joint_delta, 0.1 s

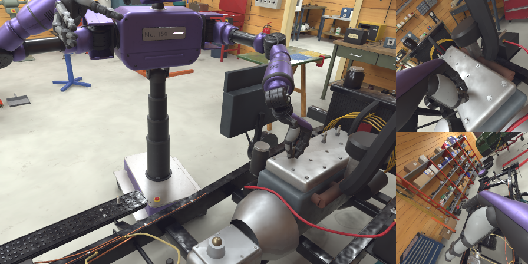R joints 74 74 -22 145 57 -99 148, 623 -461 1492, 85 45 -27, 42 -89 -14, 168, tips 26 -19 216, 37 182 218, 7 183 219, -22 184 213, -49 181 180. L joints 94 19 -110 62 74 -97 132, 919 359 902, 0 -2 -100, -4 -100 2, 9, tips 26 -63 217, 37 -97 219, 6 -100 220, -22 -95 213, -48 -98 191. Torso joints 493. Camera 1799 -674 1677, -77 43 -47, 46 88 5

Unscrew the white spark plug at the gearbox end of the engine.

R495505503501502509500500t500500500i500500500m500500500r500500500 L476449523382532437560491t503480494i499509497m501507497r500500500
